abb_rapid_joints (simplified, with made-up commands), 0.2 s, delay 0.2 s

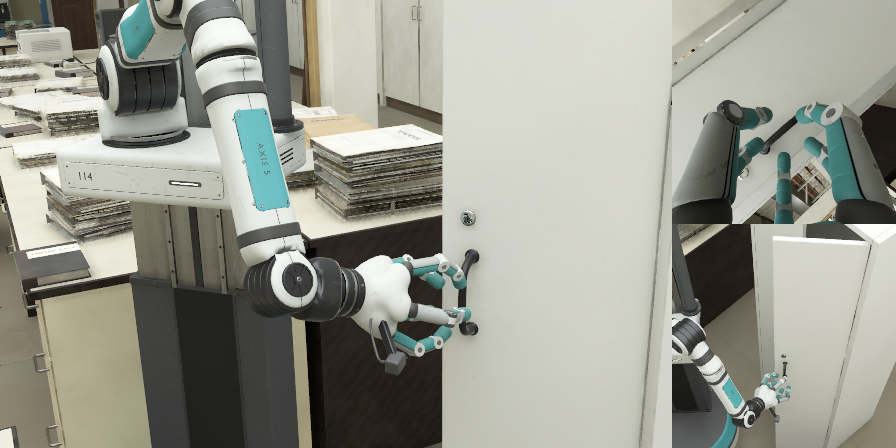R joints -49 56 97 -101 -73 -62, 228 553 1062, -73 59 -34, -63 -78 0, 54, tips 0 -36 147, 34 -10 147, 21 28 147, -21 28 147, -34 -10 147. Torso joints 863. Camera 1231 804 1529, -88 -35 -32, -36 93 -4
MoveAbsJ [-48.9,56.3,97.0,-100.9,-73.2,-62.1], v10, fine, tool0;
g_MoveTo 54.1;
Set_thumb [0.0,-35.6,146.9];
Set_index [33.9,-10.3,146.9];
Set_middle [20.5,27.9,146.6];
Set_ring [-20.6,28.3,146.7];
Set_little [-33.6,-10.1,147.1];
Set_torso [862.8];

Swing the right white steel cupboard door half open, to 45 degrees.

MoveAbsJ [-41.9,50.5,105.0,-97.4,-71.5,-64.0], v200, fine, tool0;
g_MoveTo 87.7;
Set_thumb [0.0,-53.1,146.7];
Set_index [50.6,-16.6,147.0];
Set_middle [31.1,42.9,146.7];
Set_ring [-31.2,42.4,146.8];
Set_little [-50.7,-16.4,147.2];
